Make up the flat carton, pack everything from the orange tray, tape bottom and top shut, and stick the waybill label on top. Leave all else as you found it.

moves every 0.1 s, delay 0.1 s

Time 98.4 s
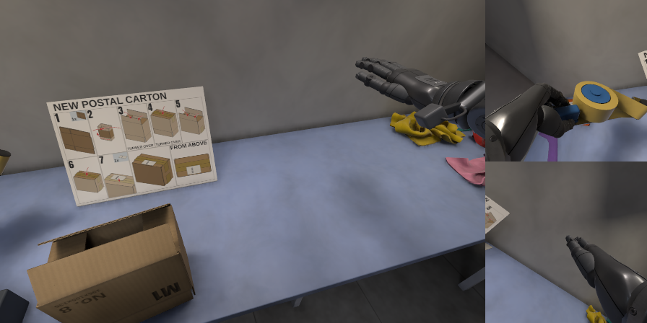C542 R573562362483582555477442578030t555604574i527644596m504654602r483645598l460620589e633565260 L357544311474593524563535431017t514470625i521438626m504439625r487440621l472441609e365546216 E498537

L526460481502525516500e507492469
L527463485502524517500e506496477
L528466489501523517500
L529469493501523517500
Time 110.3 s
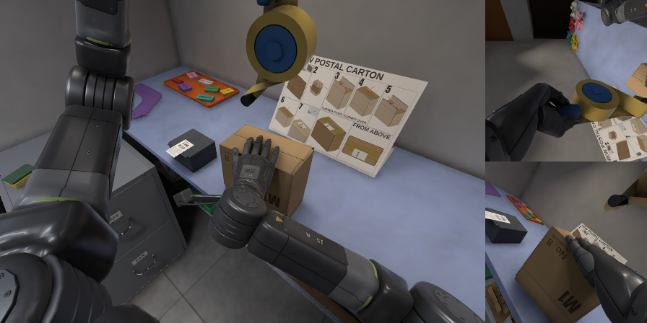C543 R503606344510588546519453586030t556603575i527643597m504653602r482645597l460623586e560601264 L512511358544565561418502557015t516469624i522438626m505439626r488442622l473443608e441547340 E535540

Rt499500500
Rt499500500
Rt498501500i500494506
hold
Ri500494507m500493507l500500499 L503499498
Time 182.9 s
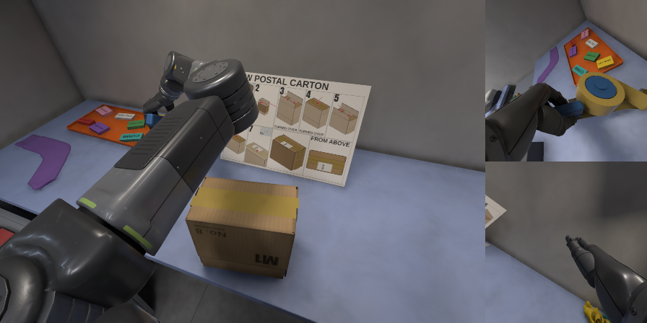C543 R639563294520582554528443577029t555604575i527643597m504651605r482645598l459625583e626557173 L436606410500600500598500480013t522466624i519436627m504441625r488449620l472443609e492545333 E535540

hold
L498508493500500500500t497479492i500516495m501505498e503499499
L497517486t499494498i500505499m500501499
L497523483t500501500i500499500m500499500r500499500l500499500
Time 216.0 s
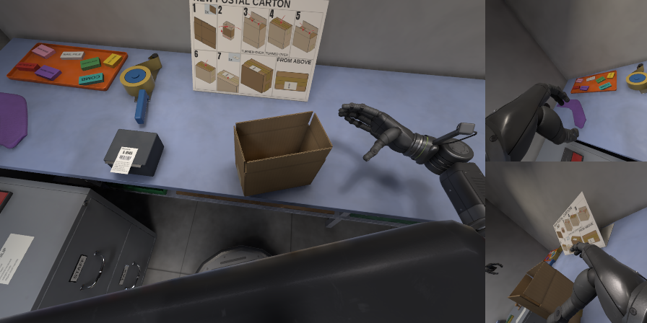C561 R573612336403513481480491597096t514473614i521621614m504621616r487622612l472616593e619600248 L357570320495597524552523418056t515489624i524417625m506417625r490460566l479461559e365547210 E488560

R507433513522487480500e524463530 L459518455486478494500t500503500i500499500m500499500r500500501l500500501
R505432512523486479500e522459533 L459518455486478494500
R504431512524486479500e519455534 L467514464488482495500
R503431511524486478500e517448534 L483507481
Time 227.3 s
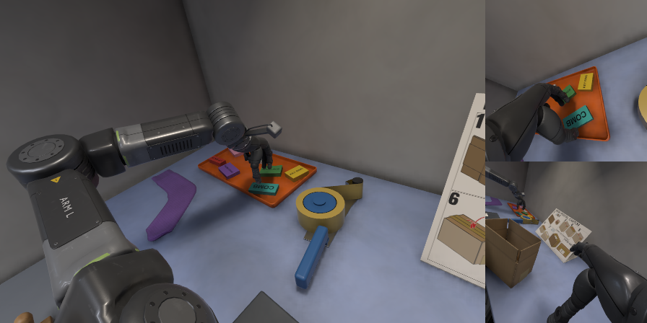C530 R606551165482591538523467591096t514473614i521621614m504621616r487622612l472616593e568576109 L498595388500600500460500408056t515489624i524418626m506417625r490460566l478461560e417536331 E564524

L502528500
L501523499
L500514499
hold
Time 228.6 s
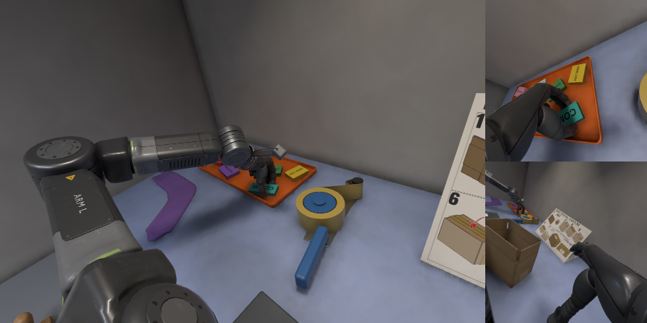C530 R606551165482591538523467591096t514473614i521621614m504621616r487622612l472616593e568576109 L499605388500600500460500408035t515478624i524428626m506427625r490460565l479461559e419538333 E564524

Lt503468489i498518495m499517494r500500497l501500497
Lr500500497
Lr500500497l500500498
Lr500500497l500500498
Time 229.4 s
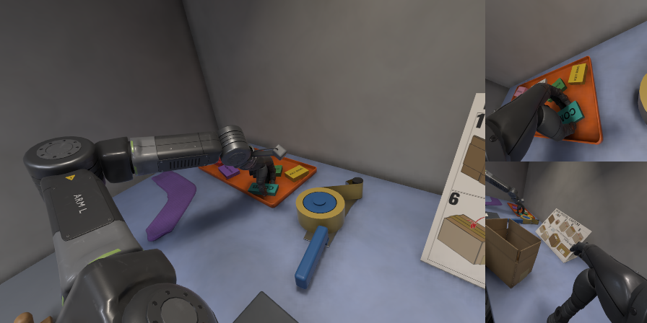C530 R606551165482591538523467591096t514473614i521621614m504621616r487622612l472616593e568576109 L499605388500600500460500408034t516477624i523428626m505428625r491459557l479460552e419538333 E564524

Lt502469489r499499499l500499499
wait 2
L500478499500501500500m500517494r500499499l500499499
L502458497
L508451488500504501500
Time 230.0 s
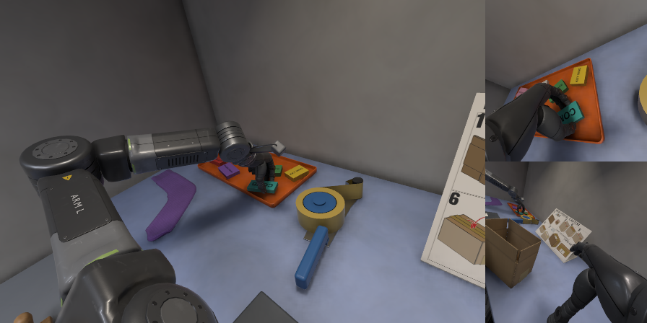C530 R606551165482591538523467591096t514473614i521621614m504621616r487622612l472616593e568576109 L499595388500600500459500409034t515477624i523428626m506428625r490458556l478458551e418536331 E564524

L517458476500507502500
L527466464499510503500
L534472455499513503500e512512514
L539476449498515504500e521521523
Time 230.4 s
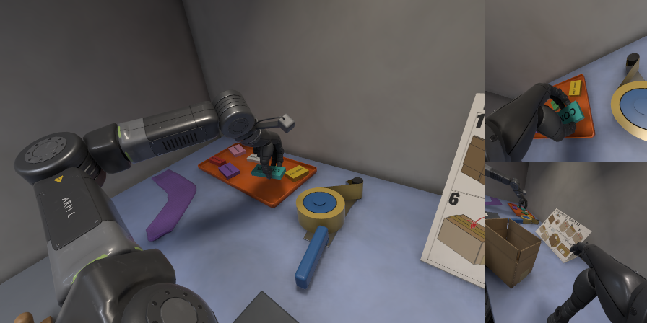C530 R606551165482591538523467591096t514473614i521621614m504621616r487622612l472616593e568576109 L510582372496600500445498416034t515477624i523428626m506428625r490458556l478458551e420537334 E564524

L541479447498516504500e533534532
L534484454498514503500e541549535
L525488465499511502500e551568534
L519490472499508502500e561570528
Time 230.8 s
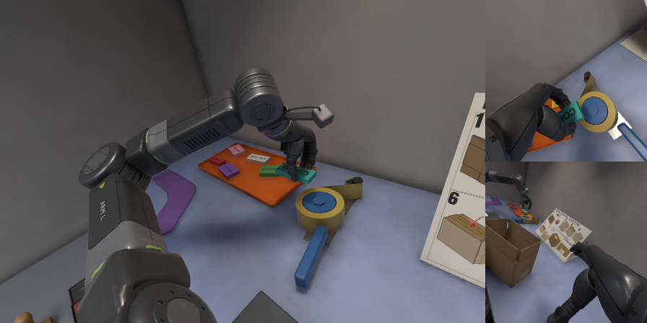C530 R606551165482591538523467591096t514473614i521621614m504621616r487622612l472616593e568576109 L521576357493600500432495426034t515477624i523428626m506428625r490458556l478458551e435556347 E564524

L519491472498508502500e566555520
L523488464499510503500e565529514
L526485457499512503500e555501510
L528482451499514503500e546479507
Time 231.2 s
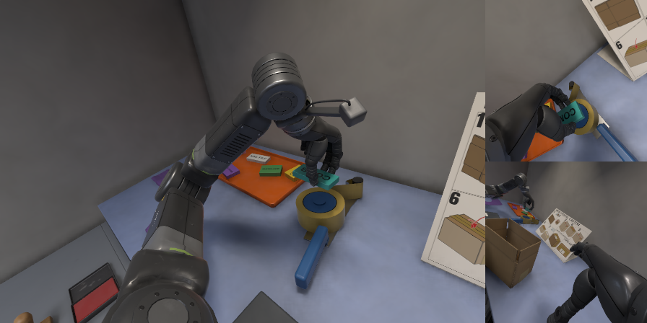C530 R606551165482591537523467591096t514473614i521621614m504621616r487622612l472616593e568576109 L531570340489599500422491438034t515477624i523428626m506428625r490458556l478458551e459569353 E564524

L528481446498515503500e543468504
L528480441498516503500e547464500
L527479437498517504500e553463495
L526478435498517504500e551458490
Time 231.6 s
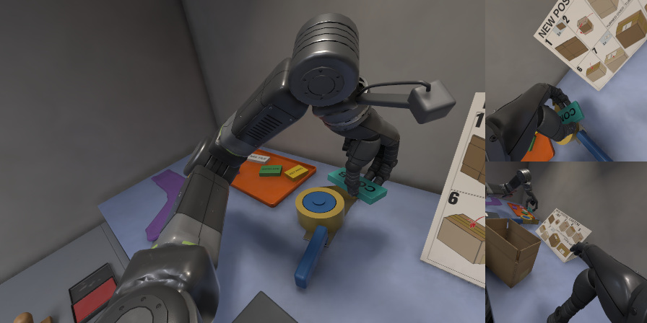C530 R606551165482591538523467591096t514473614i521621614m504621616r487622612l472616593e568576109 L541564320484599501412486455034t515477624i523428626m506428625r490458556l478458551e479555353 E564524

L523478432498518504500e545452485
L520478431497518503500e537446480
L517479431497518503500e531444474
L514481430497518503500e530448470
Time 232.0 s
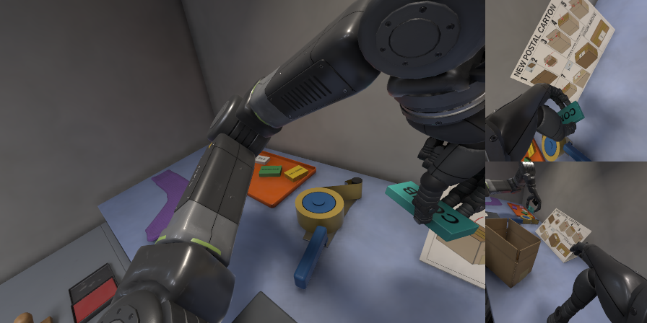C530 R606551165482591538523467591096t514473614i521621614m504621616r487622612l472616593e568576109 L549555292478598504405480478034t515477624i523428626m506428625r490458556l478458551e495534345 E564524

L511482429497518503500e536458465
L509484429497517503500e541470462
L506486429497517504500e543478459
L503487428497518504500e542481455
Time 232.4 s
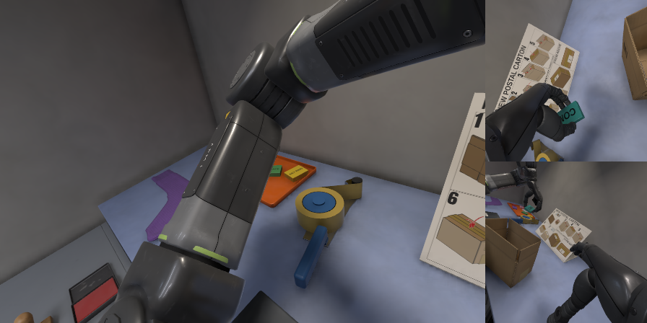C530 R606551165482591538523467591096t514473614i521621614m504621616r487622612l472616593e568576109 L553549264474596508404474502034t515477624i523428626m506428625r490458556l478458551e510520330 E564524

L500488427497518503500
L497489427498518503500e528477449
L496491427498517504500e523477445
L496492429498516504500e521483444
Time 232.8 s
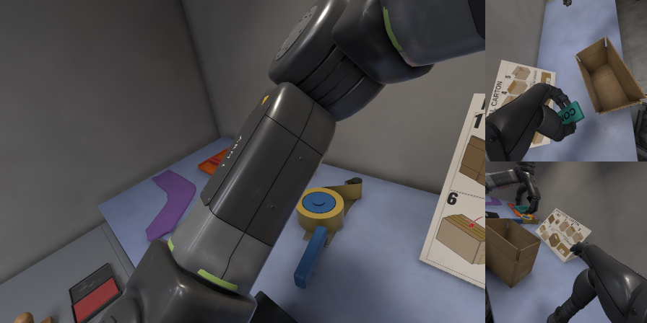C530 R606551166482591538523467591096t514473614i521621614m504621616r487622612l472616593e568576110 L553545234471595513409469526034t515477624i523428626m506428625r490458556l478458551e523511309 E564524

L496497434497515503500e522493447
L496506445498514502500e514494456
L497521462498510501500e504492472
L498535478498505501500e497491486
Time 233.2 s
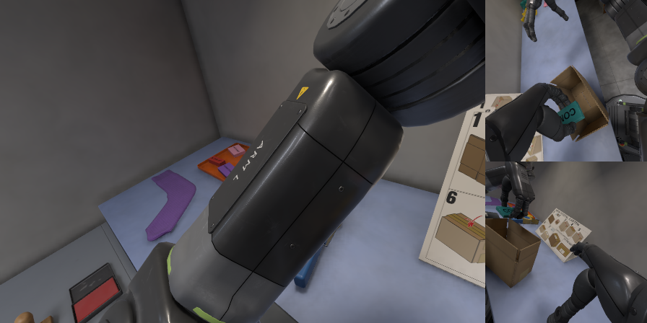C529 R606551166482591538523467591096t514473614i521621614m504621616r487622612l472616593e568576110 L551550211470594517417465544034t515477624i523428626m506428625r490458556l478458551e528507292 E564524

L499546492499502500500e493490495
L499553499e493491497
L500555502e500500498
L500554502e512513498
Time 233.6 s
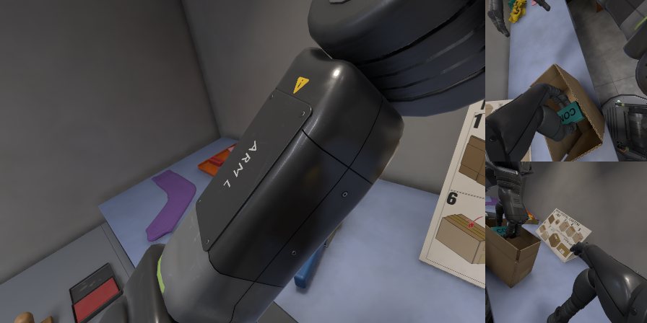C529 R606551166482591538523467591096t514473614i521621614m504621616r487622612l472616593e568576110 L551569209470594518418465545034t515477624i523428626m506428625r490458556l478458551e527505289 E564524

L499552502e517519499
L499547501e521526500
L498540501e520527500
L498530501e517525501
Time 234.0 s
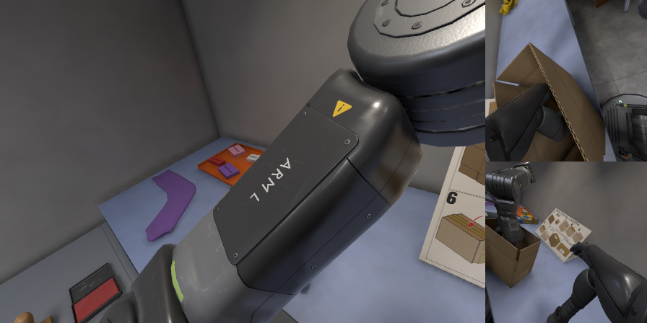C530 R606551166482591538523467591096t514473614i521621614m504621616r487622612l472616593e568576110 L551588210470594517418465545034t515477624i523428626m506428625r490458556l478458551e534514290 E564524

L499515501e510515500
hold
L499499500
hold
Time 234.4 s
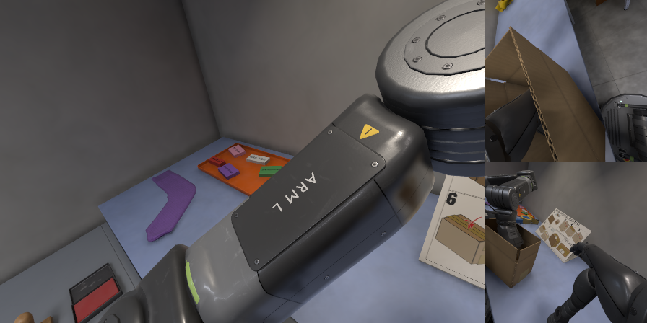C529 R606551166482591538523467591096t514473614i521621614m504621616r487622612l472616593e568576110 L551593210470594517418466545034t515477624i523428626m506428625r490458556l478458551e537518290 E564524

hold
L499508501e505509501
L499519501e511520501
L499525501e515529501
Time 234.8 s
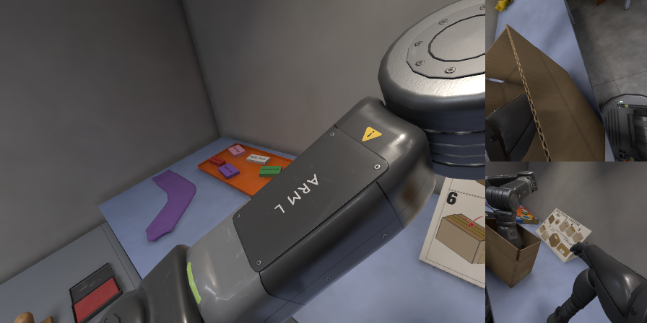C530 R606551166482591538523467591096t514473614i521621614m504621616r487622612l472616593e568576110 L551596210470594517418466545034t515477624i523428626m506428625r490458556l478458551e538522290 E564524

L499521500t501472491i499516496m500515495r500499500e515529501
L498514500t500487497i500507498m500507498e509521501
Lt501500500i499500500m499500500r500501500
Lt501501500i499498500m500499500r500501500
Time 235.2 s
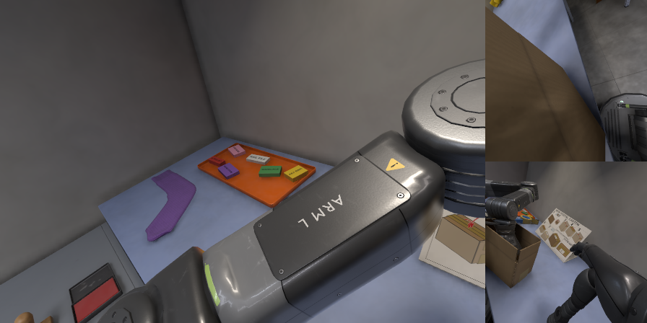C529 R606551166482591538523467591096t514473614i521621614m504621616r487622612l472616593e568576110 L551603210470594517418466545036t515479624i524428625m506428625r490457556l478458551e542530291 E564524

Lt500501500i500498500m500498500
Lt500501500i500498500m500498500
Lt500503500i500496500m500496500
Lt500506500i500495500m500494500r500500503l500502504
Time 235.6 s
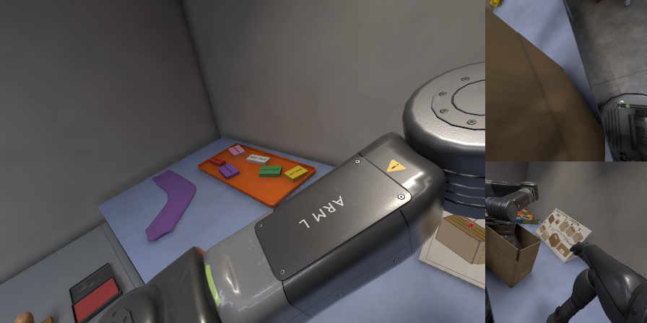C529 R606551166482591538523467591096t514473614i521621614m504621616r487622612l472616593e568576110 L551603210470594517418466545041t515481624i523425625m506424625r490458556l478458551e542530291 E564524

Lt500505500i500497500m500497500r500501503l500501503
Lr500501507l501502505
Ll501500503
Lt500499500l500500503
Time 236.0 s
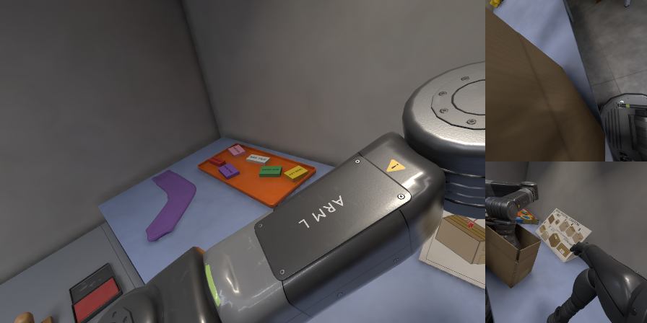C529 R606551166482591538523467591096t514473614i521621614m504621616r487622612l472616593e568576110 L551603210470594517418466545049t515486624i523422625m506421625r490459563l479460556e542530291 E564524

Lt500499500r500500502l500500502
Lr500500502
Ll500500501
Lr500500501l500500501
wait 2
Ll501501501
L498499501
hold
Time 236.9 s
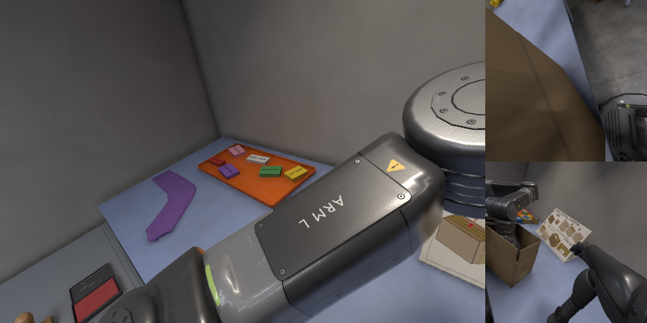C529 R606551166482591538523467591096t514473614i521621614m504621616r487622612l472616593e568576110 L551603210470594517418466545048t515485624i523422625m506421625r490459566l479461560e542530291 E564524

hold
L499499500
hold
L499495500
L499481500
L499465501
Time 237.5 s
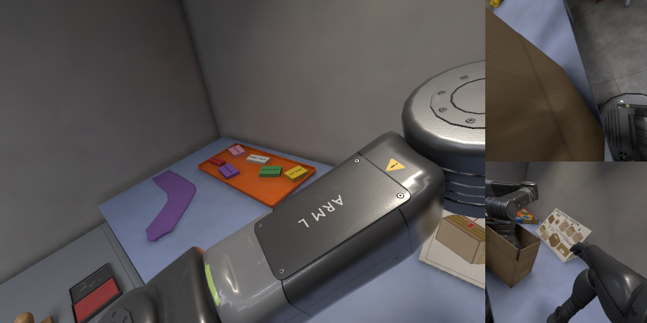C529 R606551166482591538523467591096t514473614i521621614m504621616r487622612l472616593e568576110 L551598210470594517417466545048t515485624i523422625m506421625r490459566l479461560e542529291 E564524

L498453501
L498446500e484469500
L499442500e474454496
L498440500e466447493
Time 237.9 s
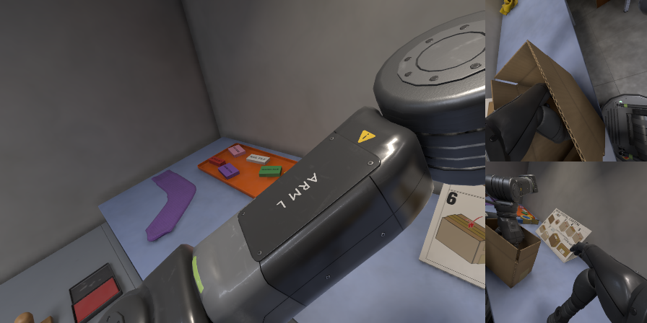C530 R606551166482591538523467591096t514473614i521621614m504621616r487622612l472616593e567576110 L551577210470594517417466545048t515485624i523422625m506421625r490459566l479461560e535516292 E564524

L498439500e464451490
L498440501e469464493
L499443503499499500500e479478496
L500449510500498500500t500504500i500496500m501496500e485486501
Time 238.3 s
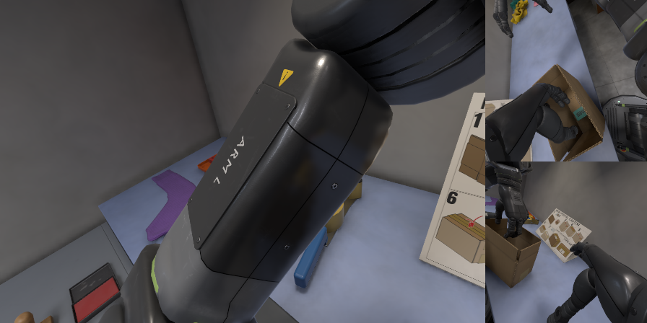C529 R606551166482591538523467591096t514473614i521621614m504621616r487622612l472616593e568576110 L551553210471594516417466544048t515485624i523421625m506421625r490459566l479461560e522501290 E564524

L501460522500495500500t500507500i500494500m501494500e485490510
L501473536501492499500m500495500
L502487552501488497500t500503500
L503498564502485497500
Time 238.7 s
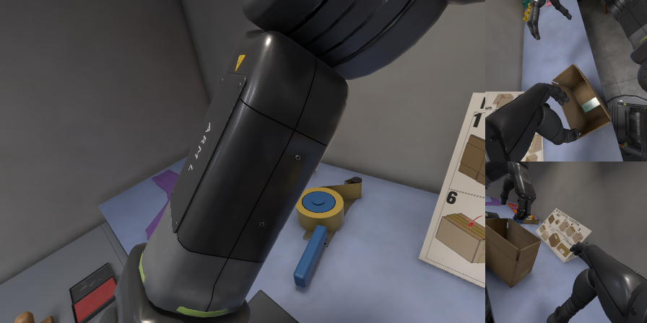C529 R606551166482591538523467591096t514473614i521621614m504621616r487622612l472616593e568576110 L552544223471595514412468535060t515491624i523416625m506416625r490459566l479461560e515498300 E564524

L504504570502484497500e474506546
L504506571502484497500e471508544
L504506571502483496500e469511543
L502507572502483496500e468514540
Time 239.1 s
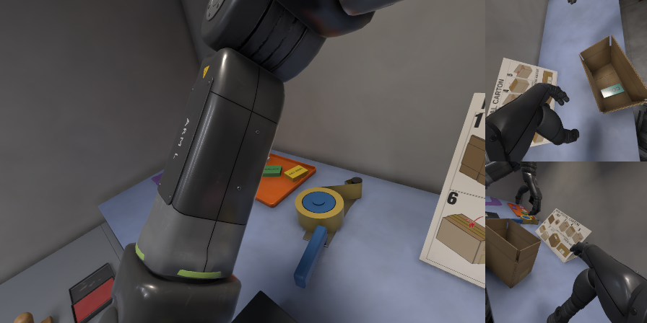C530 R606551166482591538523467591096t514473614i521621614m504621616r487622612l472616593e568576109 L555546251472596509405471513060t515491624i523416625m506415625r490459566l479461560e503502318 E564524

L500508571502484496500e467516537
L498509571502484497500e466518535
L496510571502483497500e466520532
L493511570502483497500e465522529
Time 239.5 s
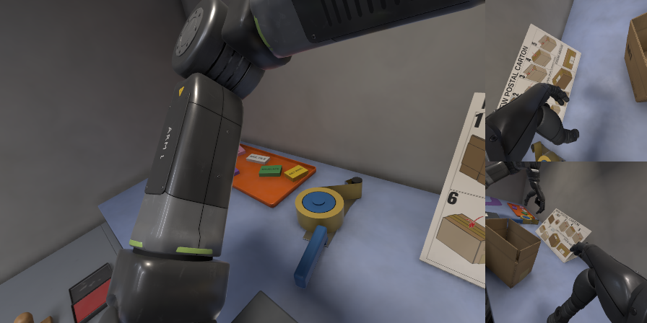C530 R606551165482591538523467591096t514473614i521621614m504621616r487622612l472616593e568576109 L555550280475597505403476490060t515491624i523416625m506415625r490459566l479461560e489509333 E564524

L491512570502483496500e464524526
L489513569502483496500e463526524
L487513569502483496500e464528521
L484515569502483497500e464529518
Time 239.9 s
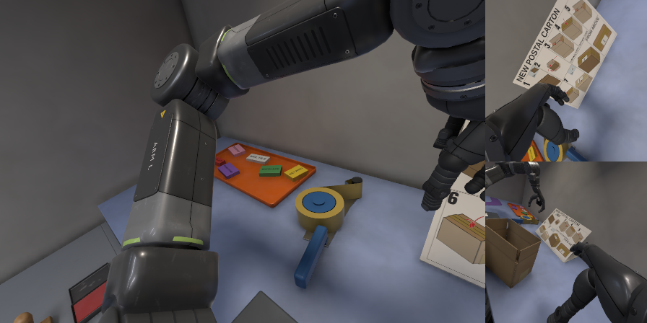C530 R606551165482591538523467591096t514473614i521621614m504621616r487622612l472616593e568576109 L552556308480598501408481467060t515491624i523416625m506415625r490459566l479461560e474520344 E564524

L482516568503483497500e464531516
L480516567503483496500e465531512
L478516566502484496500e465531509
L476516566502483496500
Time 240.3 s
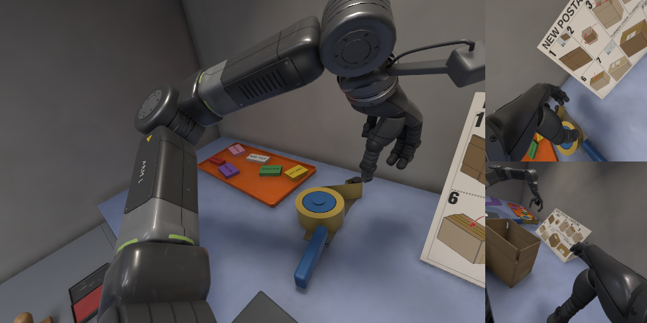C530 R606550165482591538523467591096t514473614i521621614m504621616r487622612l472616593e568576109 L544563338485599499419487443060t515491624i523416625m506415625r490459566l479461560e460533349 E564524

L474515566502483497500
L472516564502483497500
L470516563502484497500
L468516562503484496500
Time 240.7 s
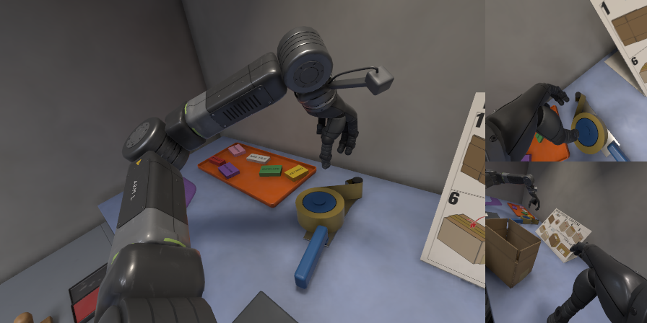C530 R606551165482591538523467591096t514473614i521621614m504621616r487622612l472616593e568576109 L534569361490599497432491428060t515491624i523416625m506415625r490459566l479461560e448546350 E564524

L466515561503484496500
L464514560502483497500
L463515560502483497500
L463515559502484497500
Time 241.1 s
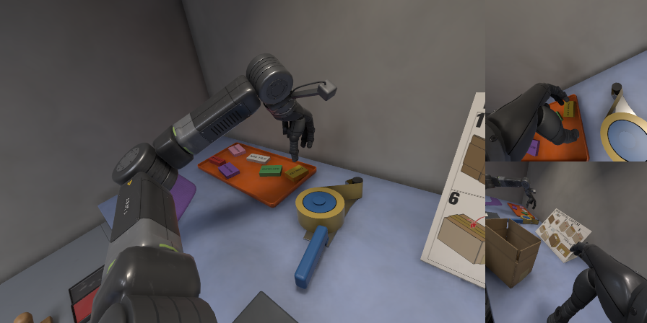C530 R606551165482591538523467591096t514473614i521621614m504621616r487622612l472616593e568576109 L519577389496600498452496412060t515491624i523416625m506415625r490459566l479461560e439555348 E564524

L463515560503484496500
L466515554503485497500
L474518542502488497500
L484517526501493498500
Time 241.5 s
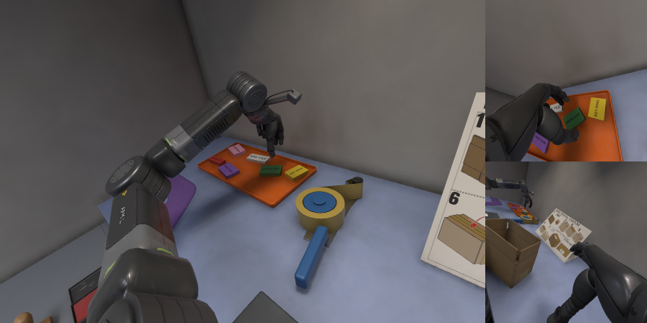C530 R606550165482591538523467591096t514473614i521621614m504621616r487622612l472616593e568576109 L508583407499600499468499405060t515491624i523416625m506415625r490459566l479461560e435559346 E564524

L493510512501497499500
hold
hold
hold
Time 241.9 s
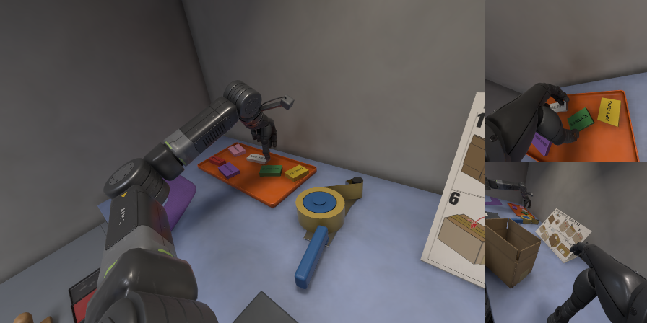C530 R606551165482591538523467591096t514473614i521621614m504621616r487622612l472616593e568576109 L506586411500600500471500404060t515491624i523416625m506415625r490459566l479461560e434560346 E564524

hold
hold
L501498499
hold
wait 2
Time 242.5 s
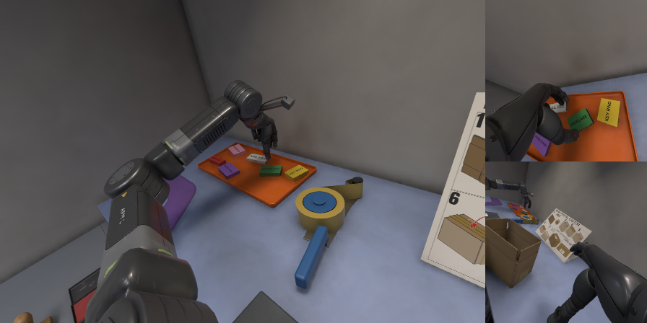C530 R606551165482591538523467591096t514473614i521621614m504621616r487622612l472616593e568576109 L506586410500600500471500404060t515491624i523416625m506415625r490459566l479461560e434560346 E564524

L501514499
L501529500
L500536500
L500532500500499500500
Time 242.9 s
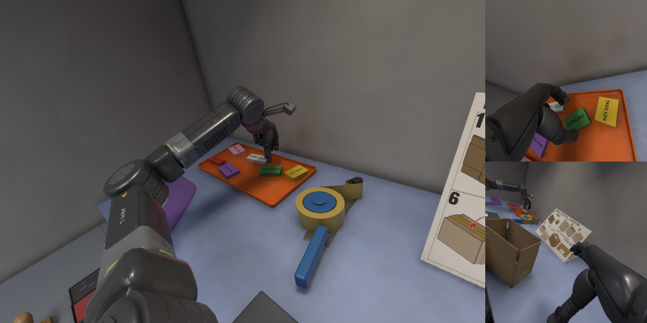C530 R606551165482591538523467591096t514473614i521621614m504621616r487622612l472616593e568576109 L507594411500600500471500404060t515491624i523416625m506415625r490459566l479461560e433561346 E564524

L500527499
L500522499
L499512500
L499504500
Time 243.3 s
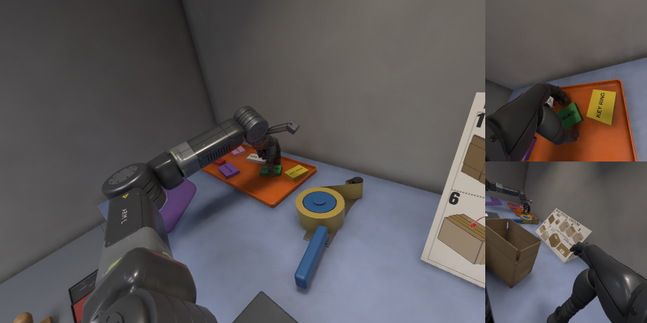C530 R606551165482591538523467591096t514473614i521621614m504621616r487622612l472616593e568576109 L507605411500600500471500404060t515491624i523416625m506415625r490459566l479461560e432562345 E564524

hold
Lt500497500i500502500m500503500
Lt500491500i500508500m500508500
Lt500488500i500512500m500512500
Lt500489500i500511500m500511500
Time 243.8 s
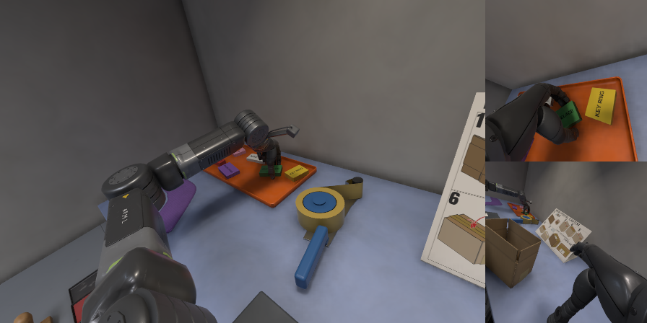C530 R606551165482591538523467591096t514473614i521621614m504621616r487622612l472616593e568576109 L507605411500600500471500404049t515486625i523421626m506421625r490459566l479461560e432562345 E564524

Lt500493499i500503499m500504499l500500499
L500499499t501481496i499507498m500507497r500500497l500500498
Lt503469491i499512497m500512495l501500497
Lt503469491i499514497m500514495r500500497
